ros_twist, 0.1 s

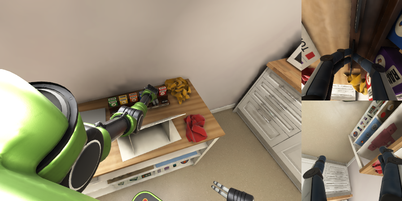R 367 -241 122, 32 17 -93, -1 98 18, 126, tips 0 -75 146, 12 74 147, -12 74 147. L 705 375 61, 18 -19 -97, 67 74 -2, 0, tips 0 9 145, 12 -7 146, -12 -7 146. Base. Head 32 52. Camera 98 40 975, 52 33 -79, 53 -85 0

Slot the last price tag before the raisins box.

right_twist: {linear: {x: 0.000, y: 0.000, z: 0.000}, angular: {x: 0.00, y: 0.00, z: 0.00}}
right_gripper: {position: 0.126}
right_thumb: {thumb_x: 0.000, thumb_y: 0.000, thumb_z: 0.000}
right_index: {index_x: 0.000, index_y: 0.000, index_z: 0.000}
right_middle: {middle_x: 0.000, middle_y: 0.000, middle_z: 0.000}
left_twist: {linear: {x: -0.012, y: 0.015, z: -0.019}, angular: {x: -0.23, y: -0.24, z: 0.00}}
left_gripper: {position: 0.000}
left_thumb: {thumb_x: 0.000, thumb_y: 0.000, thumb_z: 0.000}
left_index: {index_x: 0.000, index_y: 0.000, index_z: 0.000}
left_middle: {middle_x: 0.000, middle_y: 0.000, middle_z: 0.000}
cmd_vel: {linear: {x: 0.000, y: 0.000}, angular: {z: 0.00}}
head: {pan: 0.00, tilt: 0.00}
